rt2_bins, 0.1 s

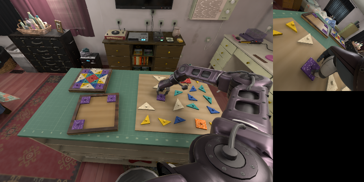R 437 -391 897, -1 0 -100, 53 85 0, 17, tips 13 18 105, 13 60 105, 6 37 62, -9 34 56, -18 33 50. Base. Head -28 48. Camera 115 -35 1422, 59 -31 -74, -47 -88 0

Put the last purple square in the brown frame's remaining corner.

0 127 128 123 128 128 128 218 128 133 127 128 125 128 128 128 128 128 128 128 128 128 128 128 128 128 128 128
